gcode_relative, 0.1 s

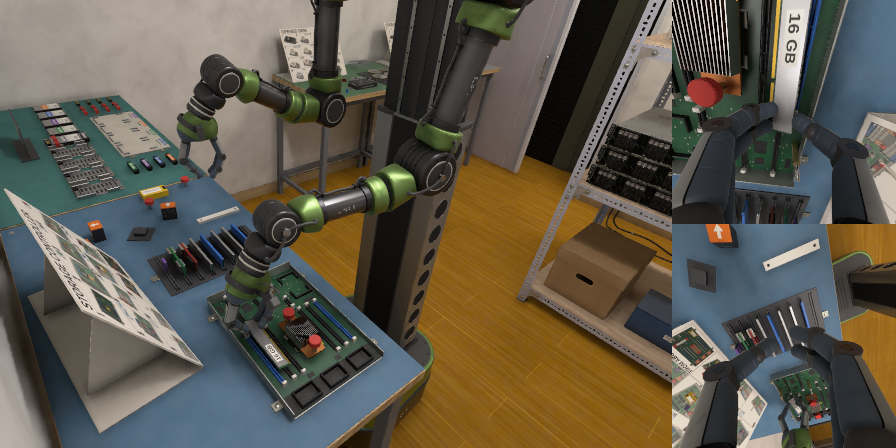R 439 -242 212, -5 2 -100, -94 34 5, 13, tips 0 -16 145, 12 15 147, -12 15 147. L 557 106 43, -3 0 -100, 100 -4 -3, 17, tips 0 17 144, 12 -15 146, -12 -20 147. Base. Camera 877 606 702, -61 -55 -57, -71 70 7

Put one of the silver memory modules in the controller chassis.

T1 G91 G1 X0.0 Y0.0 Z0.0 A0.0 B0.0 C0.0 S12.9
T2 G91 G1 X-0.2 Y-5.1 Z-1.1 A0.0 B0.0 C0.0 S2.9
